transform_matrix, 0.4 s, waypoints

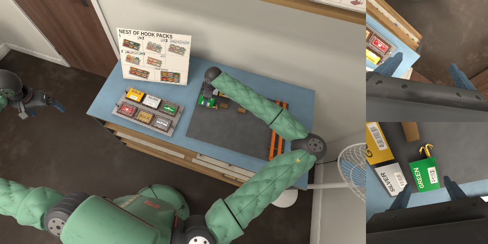R 766 -215 72, 0 0 -100, -99 14 0, 76. L 445 470 291, 0 0 -100, -34 94 0, 110. Base. Camera 214 -148 1000, 37 5 -93, 17 -99 2
right matrix: -0.136 -0.991 0.000 0.766 -0.991 0.136 0.004 -0.215 -0.004 0.000 -1.000 0.072; gripper: 0.076
left matrix: -0.941 -0.337 0.001 0.445 -0.337 0.941 -0.001 0.470 -0.001 -0.002 -1.000 0.291; gripper: 0.110
base: 0.000 0.000 0.000

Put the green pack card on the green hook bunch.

right matrix: -0.137 -0.991 0.004 0.767 -0.991 0.137 0.001 -0.217 -0.001 -0.004 -1.000 0.035
left matrix: -0.941 -0.337 0.002 0.445 -0.337 0.941 -0.001 0.470 -0.001 -0.002 -1.000 0.291
